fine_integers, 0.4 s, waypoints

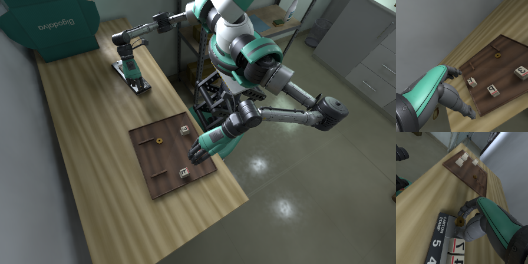R 512 -87 47, 0 1 -100, -3 100 1, 29, tips 15 24 124, 24 69 125, 6 69 125, -10 41 64, -21 39 57. L 383 416 176, 0 -1 -100, -100 1 0, 96, tips 15 12 123, 21 -106 124, 4 -106 125, -13 -107 122, -28 -104 102. Base. Camera 573 638 786, -27 -42 -86, -91 40 9
51183,-8689,4665,443,-31373,-88,2941,1469,2439,12408,2352,6874,12536,629,6886,12496,-1018,4061,6380,-2147,3920,5689,38314,41604,17559,22101,-22281,67,9600,1511,1202,12308,2107,-10568,12423,400,-10621,12529,-1251,-10690,12154,-2812,-10439,10221,0,0,0

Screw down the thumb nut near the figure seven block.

51249,-8648,4712,11354,-29253,-151,2086,1475,2838,12408,2352,6390,12558,628,6492,12497,-1003,4032,6545,-2138,3921,5877,38321,41630,17541,22093,-22278,71,9600,1511,1202,12308,2107,-10568,12423,400,-10621,12529,-1251,-10690,12154,-2812,-10439,10220,0,-12,-2
